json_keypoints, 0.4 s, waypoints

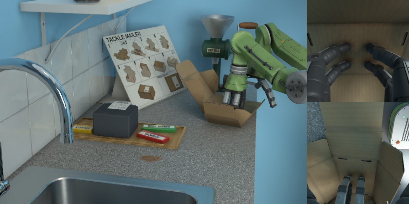R 427 -190 42, 20 14 -97, -98 7 -19, 126, tips 18 -101 127, 18 102 129, -18 101 129, -18 -102 129. L 451 -75 19, 7 0 -100, 8 100 0, 23, tips 19 20 147, 18 -19 146, -18 -20 146, -18 20 146. Base. Camera 121 1423 532, 37 -88 -30, -92 -40 1
{"right": {"points": [403.4, -207.1, 158.2, 498.8, -195.2, 55.8, 355.7, -185.5, 27.9], "thumb": [18.5, -100.5, 127.2], "index": [18.4, 101.8, 128.9], "middle": [-18.4, 101.3, 129.2], "ring": [-18.4, -102.5, 129.0]}, "left": {"points": [442.7, -74.4, 138.7, 452.4, -53.8, 19.0, 448.8, -96.3, 18.9], "thumb": [18.6, 19.5, 146.7], "index": [18.4, -19.1, 146.4], "middle": [-18.4, -19.9, 146.4], "ring": [-18.4, 20.0, 146.2]}, "base": [0.0, 0.0, 0.000]}

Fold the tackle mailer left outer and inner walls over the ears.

{"right": {"points": [438.1, -207.6, 163.5, 528.1, -192.9, 56.7, 383.7, -184.1, 36.1], "thumb": [18.5, -100.7, 126.7], "index": [18.4, 102.0, 128.9], "middle": [-18.4, 102.0, 128.6], "ring": [-18.4, -102.8, 128.8]}, "left": {"points": [441.8, -73.4, 128.4, 452.1, -47.8, 8.8, 447.8, -99.5, 8.6], "thumb": [17.6, 20.6, 146.8], "index": [18.4, -27.2, 148.3], "middle": [-18.4, -20.2, 146.5], "ring": [-18.4, 20.1, 146.2]}}
